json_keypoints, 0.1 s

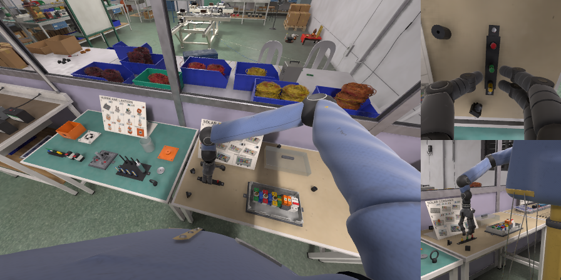R 515 120 68, -1 -1 -100, -100 0 1, 29, tips 0 -26 176, 15 25 178, -15 26 178. Base. Camera 132 16 905, 62 16 -77, 24 -97 0
{"arm": {"points": [515.5, 120.7, 188.3, 539.2, 120.1, 68.2, 490.2, 120.1, 68.5], "thumb": [0.0, -26.2, 176.4], "index": [15.2, 24.8, 178.1], "middle": [-15.2, 25.7, 177.7]}, "base": [0.0, 0.0, 0.000]}

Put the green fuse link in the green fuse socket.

{"arm": {"points": [514.4, 119.1, 169.4, 536.5, 118.9, 49.5, 492.8, 118.9, 49.4], "thumb": [0.0, -23.9, 176.4], "index": [15.2, 22.2, 178.1], "middle": [-15.2, 23.2, 177.7]}}
